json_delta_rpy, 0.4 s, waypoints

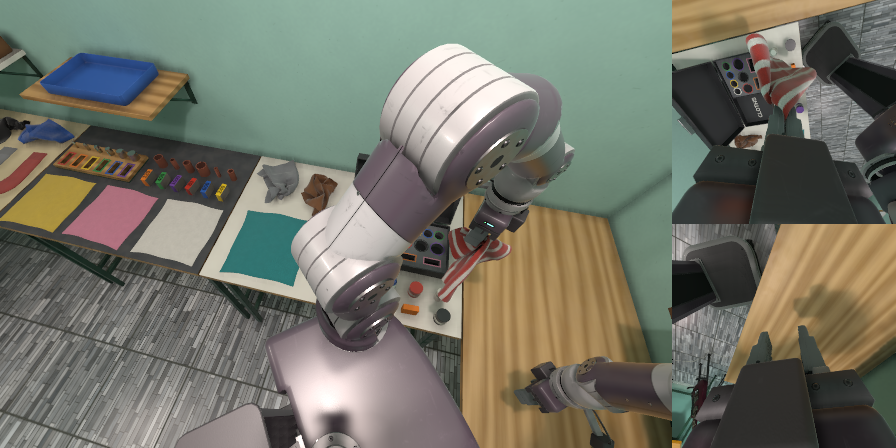R 386 -79 963, 0 0 -100, 100 0 0, 40. L 353 225 1202, -1 0 -100, -87 -50 0, 6. Base. Head 66 57. Camera -30 65 1724, 22 49 -84, 91 -41 0

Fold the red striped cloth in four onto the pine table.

{"right": {"position": {"x": 0.6, "y": 0.4, "z": -0.2}}, "left": {"position": {"x": 0.7, "y": 0.4, "z": -0.3}, "grip": 0.02}, "base": {"forward": 15.5, "left": -9.1, "turn_left": -13.6}, "head": {"pan": -0.1, "tilt": 0.0}}
